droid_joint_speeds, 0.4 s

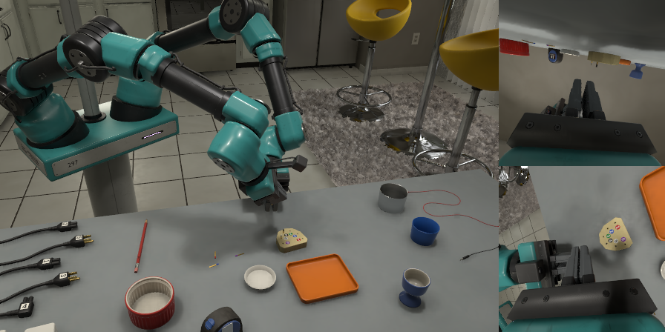R joints -17 66 53 16 49 -40, 810 53 904, 14 57 -81, 74 -60 -30, 1. L joints 2 58 83 113 33 25, 785 62 865, 71 -62 -33, 66 75 1, 7. Camera 1306 -514 1451, -61 59 -53, 69 72 1

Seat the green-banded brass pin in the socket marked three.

[0.00, -0.01, -0.03, -0.01, 0.03, 0.01, 1.00, 0.02, -0.03, 0.05, 0.02, 0.02, -0.04, 0.83]
